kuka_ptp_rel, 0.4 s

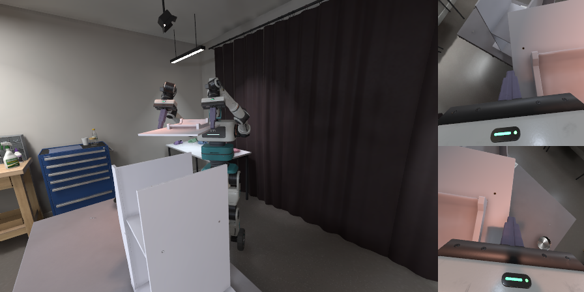R joints 126 12 -91 42 -88 96 28, 650 -163 591, 49 -4 -87, 0 -100 5, 0. L joints 114 6 -56 43 57 -110 -150, 643 149 592, 49 7 -87, 5 -100 -5, 0. Torso joints 401. Base. Camera 1573 438 703, -94 -26 -22, -26 97 -3

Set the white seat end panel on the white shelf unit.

R: PTP_REL {A1 0.00, A2 0.04, A3 0.01, A4 0.05, A5 0.00, A6 0.00, A7 0.02}
SET_base({forward -11.0, left 0.0, turn_left 1.08})
